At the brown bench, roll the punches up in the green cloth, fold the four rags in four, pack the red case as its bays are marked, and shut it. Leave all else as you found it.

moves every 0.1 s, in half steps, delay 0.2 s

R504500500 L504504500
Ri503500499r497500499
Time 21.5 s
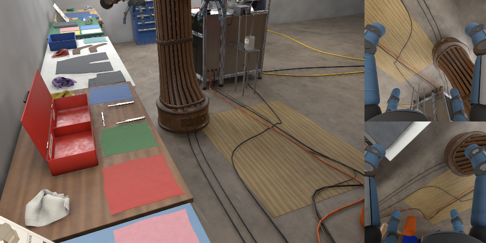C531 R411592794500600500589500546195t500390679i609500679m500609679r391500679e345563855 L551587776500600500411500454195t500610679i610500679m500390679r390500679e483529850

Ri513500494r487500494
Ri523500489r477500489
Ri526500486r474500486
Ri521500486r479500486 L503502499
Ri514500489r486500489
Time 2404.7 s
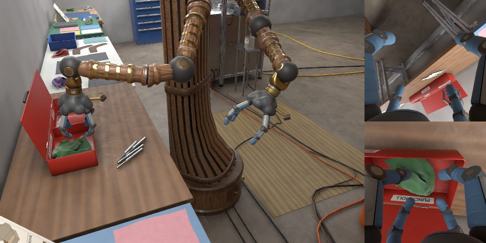C531 R385648493484599506459499409080t500449678i549500678m500549678r451500678e498591510 L558651490443581485529502404159t500589679i590500679m500410679r410500679e594571603

R565494469500500504500t500503501i499500501m500498501r501500501
R564494471500500504500t500503500i496500500m500497500r504500500
R564492471499500504500t500498501i503500502m500503502r497500502
R564492471499498504500t500501500i499500500m500499500r501500500e557508506
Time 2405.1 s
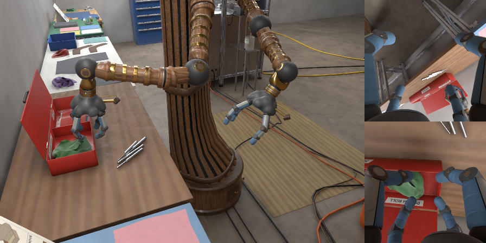C531 R399647486480598506459497409068t500455677i542500677m500542677r458500677e512595510 L558651490443581485529502404159t500589679i590500679m500410679r410500679e594571603

R561494474500498504500t500505499i493500498m500493498r507500498e554504505
R538496484t500500501i499500500m500500501r500500501e529502502
Rt500503499i495500499m500495499r505500499
Rt500499501i505500502m500504502r495500502
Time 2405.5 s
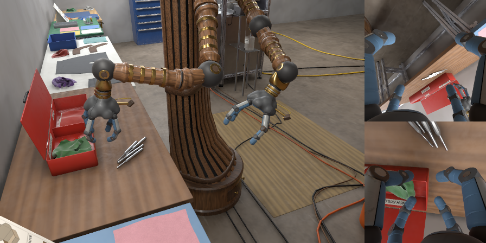C531 R413646479476597505460495408067t500455678i542500678m500542678r458500678e526597512 L558651490443581485529502404159t500589679i590500679m500410679r410500679e594571603

Rr496500501
hold
hold
R477498515497500497500m500501500
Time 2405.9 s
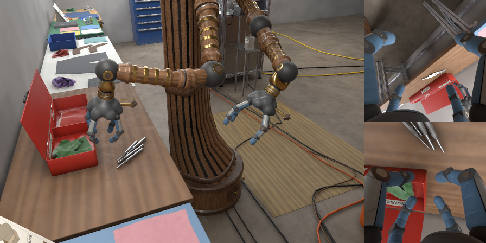C531 R415646478476597506460495408067t500456679i542500679m500543679r457500679e527598513 L558651490443581485529502404159t500589679i590500679m500410679r410500679e594571603

R453500527496500494500
R442502534496502494500
R445502533496500494500
R447502534495500496500
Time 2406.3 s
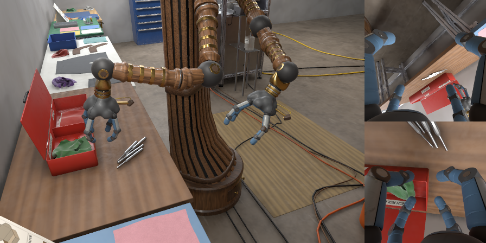C531 R410646481478597504460495408069t500456679i544500679m500545679r455500679e522597512 L558651490443581485529502404159t500589679i590500679m500410679r410500679e594571603

R448502532495500496500e450484490
R448500532496500494500
R446500531t500499500i501500500
R445502533497500497500
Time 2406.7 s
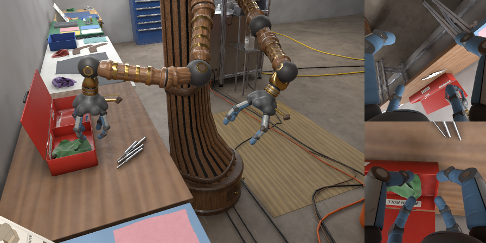C531 R398647487482598502460494409070t500456679i544500679m500545679r455500679e511594510 L558651490443581485529502404159t500589679i590500679m500410679r410500679e594571603

R445502533496502494500
R445500533496502494500
R448500532495500496500
R448500532495500496500e444480502
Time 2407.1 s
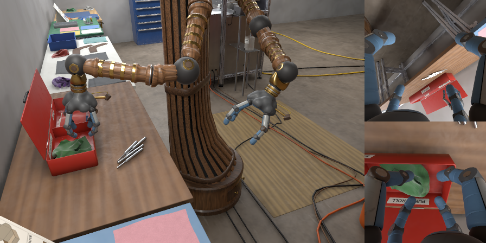C531 R387648494486599500459494409070t500455679i545500679m500545679r455500679e499591510 L558651490443581485529502404159t500589679i590500679m500410679r410500679e594571603

R448504530495500496500e443478504
R463516520496500494500
R477530511494500493500
R485534505494500493500
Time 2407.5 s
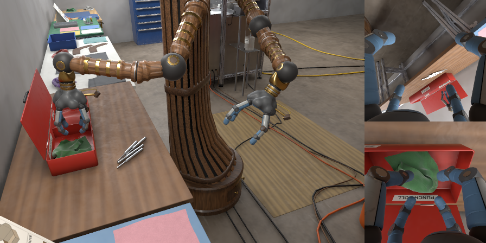C531 R376649500490599497459493409070t500455679i545500679m500545679r455500679e486587511 L558651490443581485529502404159t500589679i590500679m500410679r410500679e594571603

R485534505494500493500
R485536505494500493500
R485536507493500491500
R485536507493500491500
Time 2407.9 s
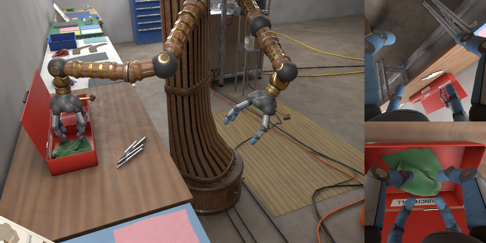C531 R371656501496600493458492410070t500455679i545500679m500545679r455500679e478586514 L558651490443581485529502404159t500589679i590500679m500410679r410500679e594571603

R485534507494500493500
R490532505
R497528503498500499500
R501526503
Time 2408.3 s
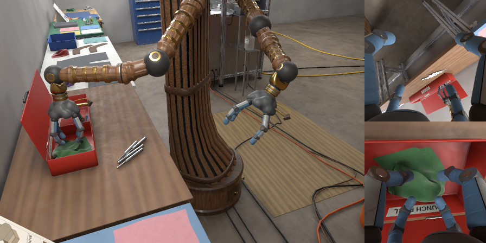C531 R369663501502599489458491410070t500455679i545500679m500545679r455500679e470586517 L558651490443581485529502404159t500589679i590500679m500410679r410500679e594571603

R501526503e493502506
R499526502e492500505
R499526502
R500526504
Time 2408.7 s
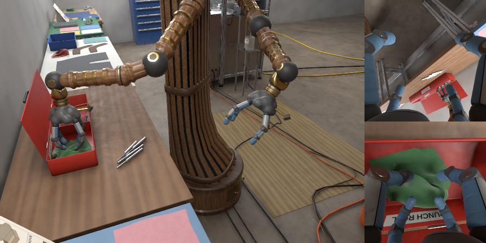C531 R368671502503599488458490410070t500455679i545500679m500545679r455500679e469587519 L558651490443581485529502404159t500589679i590500679m500410679r410500679e594571603

R499526504
R499518504
R499512504
R501508503
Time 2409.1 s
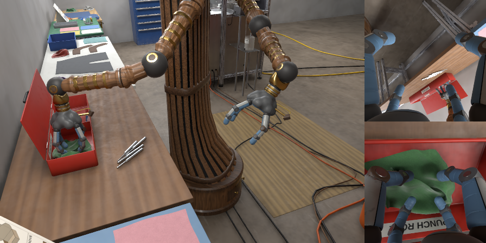C531 R368677501503599488458490410070t500455679i545500679m500545679r455500679e468588521 L558651490443581485529502404159t500589679i590500679m500410679r410500679e594571603

R501508503
hold
hold
hold
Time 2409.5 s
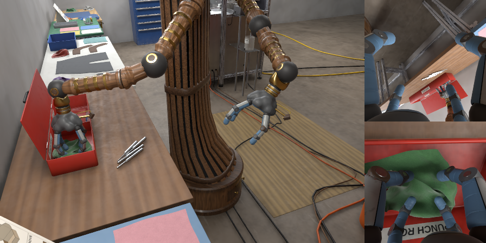C531 R368679501503599488458490410070t500455679i545501679m500545679r455500679e468589522 L558651490443581485529502404159t500589679i590500679m500410679r410500679e594571603

hold
R499500508
R497500514
R497500518
R497498520
R497498518
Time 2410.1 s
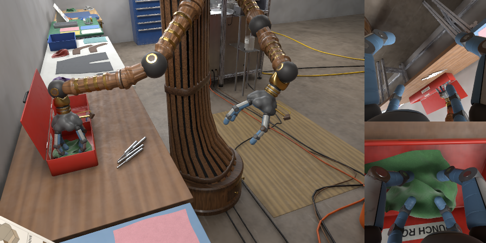C531 R368679503503599488458490410069t500456679i545501679m500545679r455500679e468589522 L558651490443581485529502404159t500589679i590500679m500410679r410500679e594571603

R498500516
R498500516
R496500518
R495498519t500498501
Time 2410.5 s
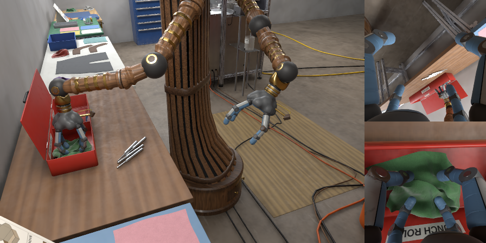C531 R367679506503599488458490410069t500456679i545501679m500545679r455500679e468590523 L558651490443581485529502404159t500589679i590500679m500410679r410500679e594571603

R497498520t500497501
R497500518
R498500516
R498500516
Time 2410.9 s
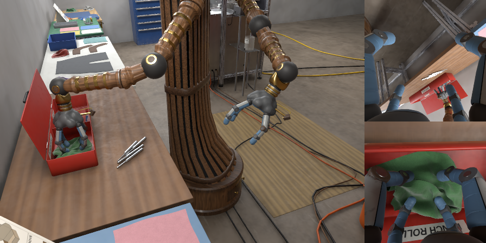C531 R367679509502599488458490410070t500455679i545501679m500545679r455500679e467591524 L558651490443581485529502404159t500589679i590500679m500410679r410500679e594571603

R497500518
R497500518
R497500518
R497500518e493496502
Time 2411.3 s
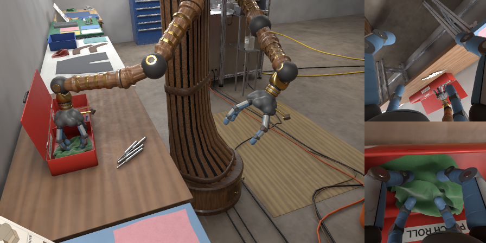C531 R366679512503599488458490410070t500455679i545500679m500545679r455500679e467591525 L558651490443581485529502404159t500589679i590500679m500410679r410500679e594571603

R496500518t500497501
R496500516
R498500516
R497500518
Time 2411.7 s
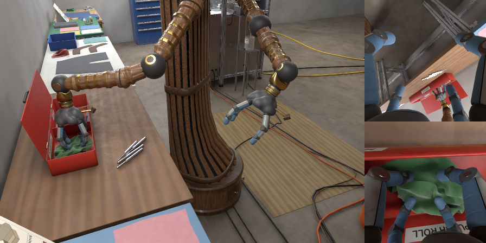C531 R366679516503599488457490410070t500455679i545500679m500545679r455500679e466591525 L558651490443581485529502404159t500589679i590500679m500410679r410500679e594571603

R497500518
R497500518
R496500516
R498500512
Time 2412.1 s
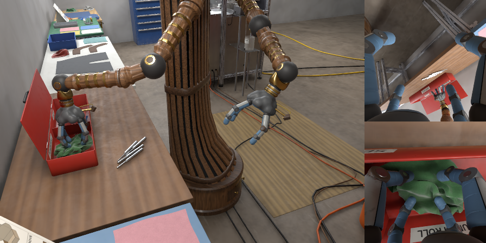C531 R365679519503599488458490410070t500455679i545500679m500545679r455500679e466592526 L558651490443581485529502404159t500589679i590500679m500410679r410500679e594571603

hold
Rt500496501
hold
hold
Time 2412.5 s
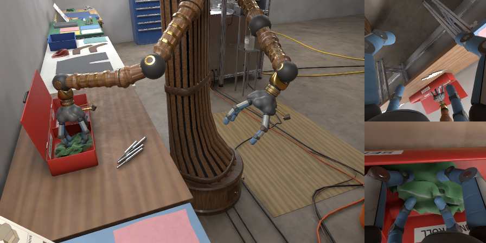C531 R365679521503599488457490410070t500455679i545501679m500545679r455500679e466592527 L558651490443581485529502404159t500589679i590500679m500410679r410500679e594571603

R499478504
R499456504
R500446500t500501500
R500448500t500503499e501482481
R502452494504500501500
